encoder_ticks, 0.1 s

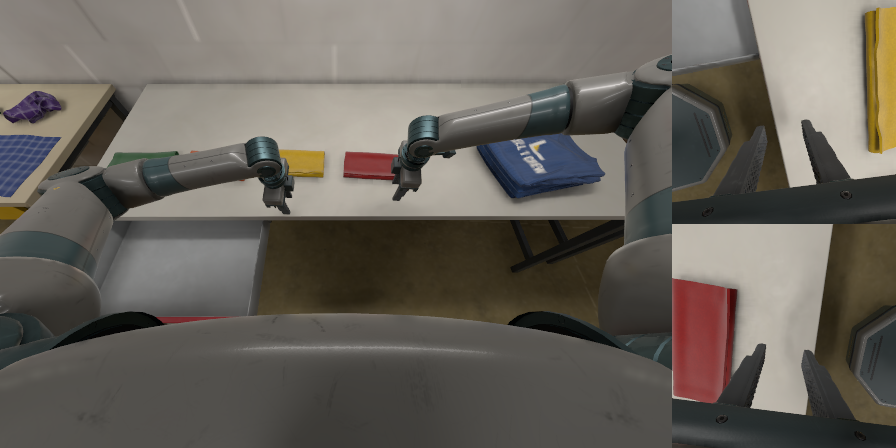R joints 90 38 -119 111 67 -62 -5, 576 -198 922, 17 -1 -98, -98 6 -17, 48. L joints 58 38 -81 116 53 -88 -17, 537 159 902, 17 0 -98, 98 -5 17, 47. Torso joints 841. Base. Head 0 62. Camera 121 0 1546, 47 0 -88, 0 -100 0
3066,2475,696,3314,2807,1345,1995,48,2706,2481,1127,3365,2647,1047,1853,47,841,0,0,2048,2048,2753

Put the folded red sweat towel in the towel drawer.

3066,2467,703,3226,2888,1362,1890,48,2734,2387,1131,3252,2686,1038,1824,50,841,0,0,2048,2048,2753
